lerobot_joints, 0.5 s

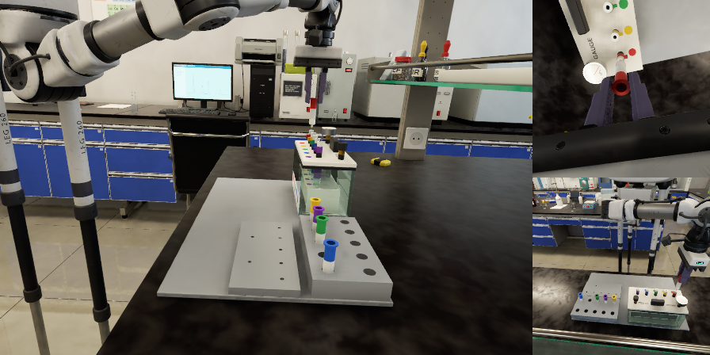R joints 5 110 -86 78 110 -98 -32, 699 342 252, -1 0 -100, -95 -31 0, 20. Torso joints 659. Base. Camera 845 -494 302, -29 91 -30, 95 31 4
{"j1.pos": 5.0, "j2.pos": 110.2, "j3.pos": -86.0, "j4.pos": 78.4, "j5.pos": 109.5, "j6.pos": -97.6, "j7.pos": -32.3, "grip.pos": 18, "t1.pos": 659.0, "forward.pos": 0.0, "left.pos": 0.0, "turn_left.pos": 0.0}

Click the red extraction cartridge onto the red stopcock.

{"j1.pos": 5.2, "j2.pos": 109.0, "j3.pos": -86.6, "j4.pos": 79.4, "j5.pos": 108.5, "j6.pos": -96.6, "j7.pos": -31.9, "grip.pos": 0, "t1.pos": 658.9, "forward.pos": 0.0, "left.pos": 0.0, "turn_left.pos": 0.0}
